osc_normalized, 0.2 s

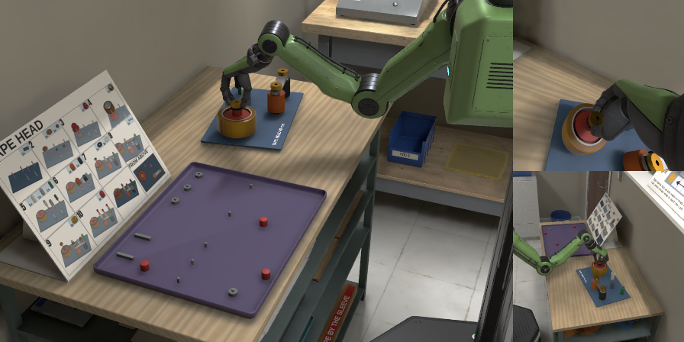R 629 -286 99, 3 6 -100, 87 -49 0, 23, tips 12 27 124, 24 65 125, 7 65 125, -10 43 56. Base. Camera 307 1314 918, 14 -83 -54, -99 -16 -2

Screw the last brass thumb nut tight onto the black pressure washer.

[-0.005, 0.001, 0.001, 0.091, -0.065, -0.176, 0.83, 0.000, 0.000, 0.000, 0.000, 0.000, 0.000, 0.000, 0.000, 0.000, 0.000, 0.000, 0.000, 0.000, 0.000, 0.000]
